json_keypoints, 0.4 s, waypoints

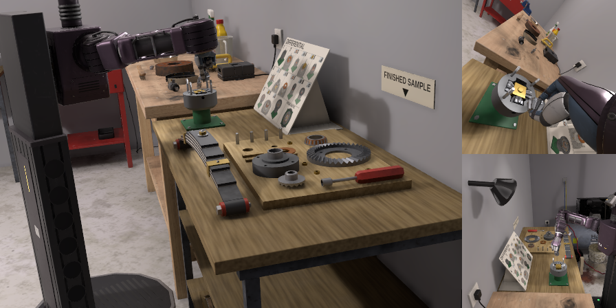R 451 -86 186, 9 4 -99, 66 74 9, 2, tips 13 29 104, 13 50 104, 6 38 52, -9 36 47, -18 35 43. Base. Camera -519 -1733 514, 51 80 -31, 83 -56 -7
{"arm": {"points": [439.9, -90.8, 305.4, 444.0, -93.9, 185.0, 458.5, -77.6, 187.1], "thumb": [13.5, 29.0, 103.6], "index": [13.2, 49.6, 104.4], "middle": [5.9, 37.6, 52.5], "ring": [-8.6, 35.9, 46.9], "little": [-18.2, 35.0, 42.9]}, "base": [0.0, 0.0, 0.000]}

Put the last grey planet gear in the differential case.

{"arm": {"points": [470.1, -1.7, 306.8, 467.1, -10.9, 186.8, 474.1, 7.8, 186.8], "thumb": [14.8, 43.1, 98.6], "index": [15.8, 35.3, 98.6], "middle": [5.8, 37.6, 52.4], "ring": [-8.9, 35.2, 47.4], "little": [-17.8, 34.2, 43.0]}}
